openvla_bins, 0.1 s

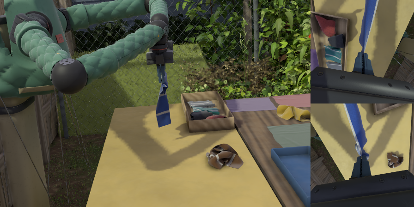R 27 -100 1784, 8 96 27, 100 -6 -7, 2. L 36 -173 1992, 8 96 26, -100 7 7, 3. Base. Camera 679, -8 -96 -27

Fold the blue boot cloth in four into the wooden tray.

123 130 126 127 126 130 0 123 129 126 128 127 130 13 128 128 128
